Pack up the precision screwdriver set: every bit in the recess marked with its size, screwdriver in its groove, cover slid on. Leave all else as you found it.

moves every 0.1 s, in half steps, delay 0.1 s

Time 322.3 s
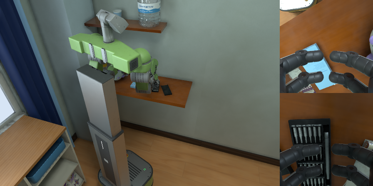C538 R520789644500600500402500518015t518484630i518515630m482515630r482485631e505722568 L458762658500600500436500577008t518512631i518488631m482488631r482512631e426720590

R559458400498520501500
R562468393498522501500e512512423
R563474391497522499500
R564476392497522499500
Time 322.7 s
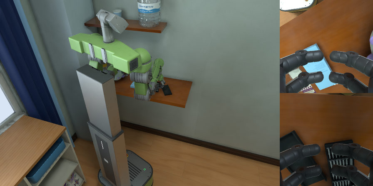C538 R532779625500600501405499532015t518484630i518515630m482515630r482485631e507727551 L458762658500600500436500577008t518512631i518488631m482488631r482512631e426720590

R564476392497522499500
R563476395496520500500
R562476393496520500500
R562476393497520499500
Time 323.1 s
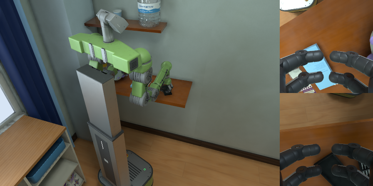C538 R545774602500600501412499547015t518484630i518515630m482515630r482485631e508728536 L458762658500600500436500577008t518512631i518488631m482488631r482512631e426720590

R559478400497520499500
R555480408497518499500
R551482420497516499500
R550484430497516499500
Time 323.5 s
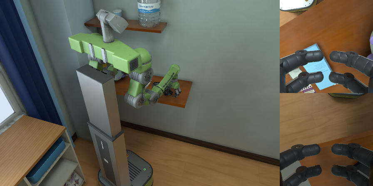C538 R558769580500600501419499559015t518484630i518515630m482515630r482485631e507727525 L458762658500600500436500577008t518512631i518488631m482488631r482512631e426720590

R551484439497514499500
R554484444497514499500
R554484444497514499500
R550484441498512501500e519480493
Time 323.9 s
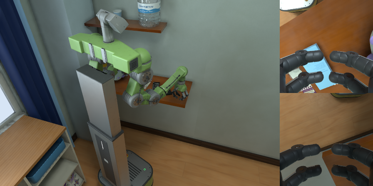C538 R570765566500600500426500568015t518484630i518515630m482515630r482485631e510724523 L458762658500600500436500577008t518512631i518488631m482488631r482512631e426720590

R545484437500512500500e518480491
R543484437499514498500
R541484435499514498500
R538484433499512498500
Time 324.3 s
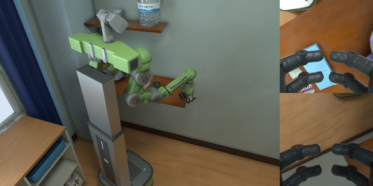C538 R581762553499600500434499575015t518484630i518515630m482515630r482485631e514721521 L458762658500600500436500577008t518512631i518488631m482488631r482512631e426720590

R534484431499512498500
R531484430499514498500
R528484429497514499500
R525484429497512499500
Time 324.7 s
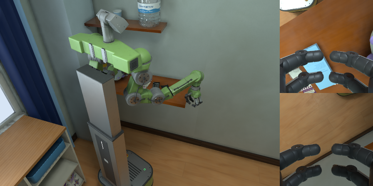C538 R589759538500600500442500581015t518484630i518515630m482515630r482485631e518718518 L458762658500600500436500577008t518512631i518488631m482488631r482512631e426720590

R521484429500512500500
R515484435500512500500
R510488453499508498500
R505492471
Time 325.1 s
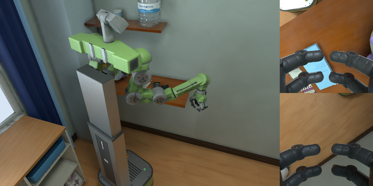C538 R594755523499600500449499586015t518484630i518515630m482515630r482485631e521716514 L458762658500600500436500577008t518512631i518488631m482488631r482512631e426720590

R500494486
hold
hold
hold
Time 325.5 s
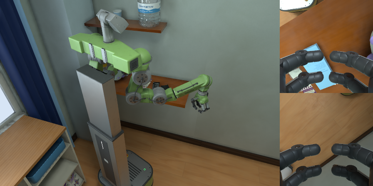C538 R595754519500600500450500587015t518484630i518515630m482515630r482485631e522715513 L458762658500600500436500577008t518512631i518488631m482488631r482512631e426720590

hold
hold
R496500500
hold
hold
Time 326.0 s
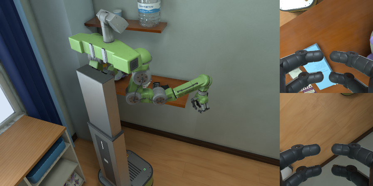C538 R595755519500600500451500587015t518484630i518515630m482515630r482485631e521715513 L458762658500600500436500577008t518512631i518488631m482488631r482512631e426720590

hold
B501497500
B505490500
B511479499
